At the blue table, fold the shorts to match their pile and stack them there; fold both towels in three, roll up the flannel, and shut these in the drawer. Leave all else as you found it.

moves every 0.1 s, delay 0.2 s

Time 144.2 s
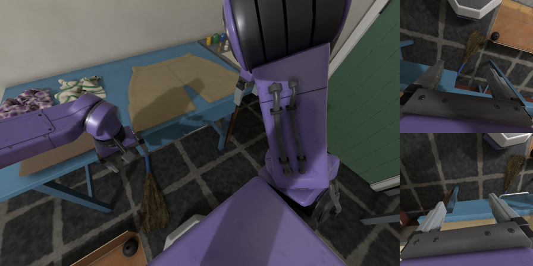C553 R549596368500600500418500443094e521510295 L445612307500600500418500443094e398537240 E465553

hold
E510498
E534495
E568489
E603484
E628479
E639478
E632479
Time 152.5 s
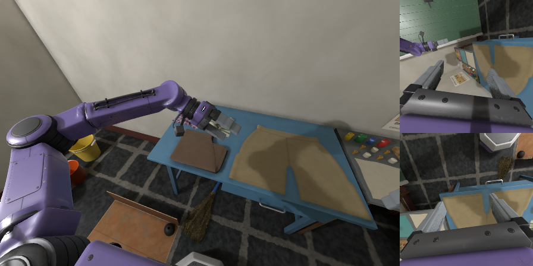C545 R636599281500600500403500526094e562513256 L523585333581549469472580553094e405565312 E515545

L403535551511481538500e480505484
L404527547510480535500e482504484
L408519541510479532500e485504486
L414512535509480529500e486505487
L424506529508481525500e488503488
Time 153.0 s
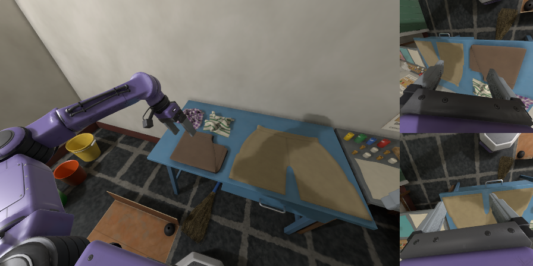C545 R636599281500600500403500526094e562513256 L484602355546588495425542552094e395568304 E515545

L434503523507483521500e491503491
L447501517506486516500
L461499511504490512500
L475499506503494508500
L487499503
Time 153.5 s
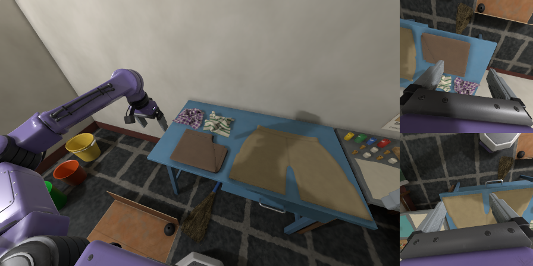C545 R636599281500600500403500526094e562513256 L452606367512598514405508531094e389570299 E515545

hold
hold
hold
E501500
E514498
E540494
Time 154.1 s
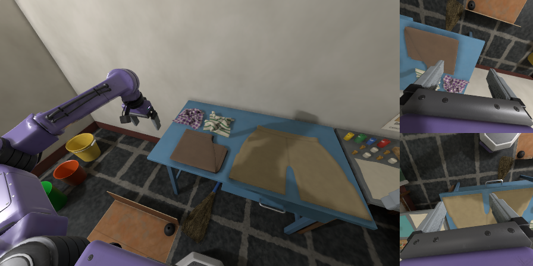C545 R636600281500600500403500526094e562513256 L446606369505598517404500526094e388570298 E515545

E574489
E608483
E635479
E651477
E654477
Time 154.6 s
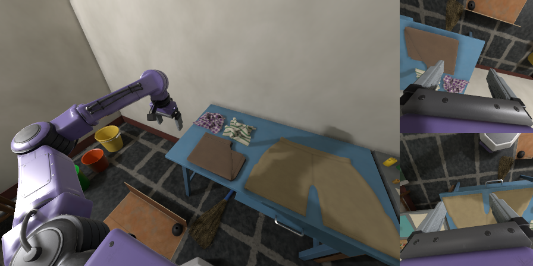C543 R644600250500600500412500547094e566513242 L478606377508598515412500547094e406570321 E528543

E644478
E621481
E587486
hold
hold
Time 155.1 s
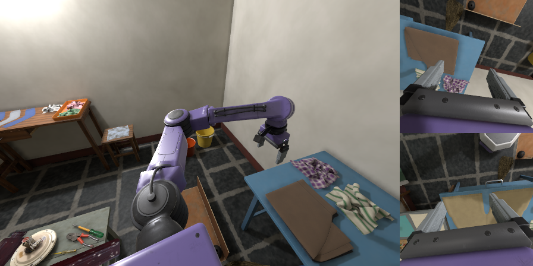C537 R621602149500600500466500594094e558516195 L582609354516598506466500594094e492573361 E570537

hold
hold
hold
hold
hold
E498500
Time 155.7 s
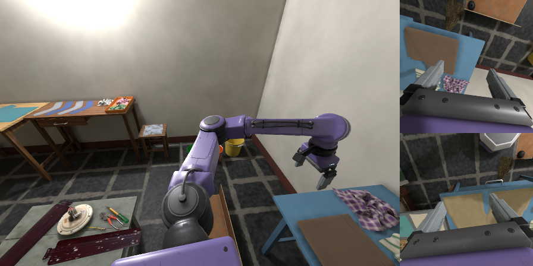C535 R605603129500600500482500598094e551516185 L603609338517598503483500599094e515573360 E580535

E487500
E468500
E444500
E418500
E393500
E370500
E350500
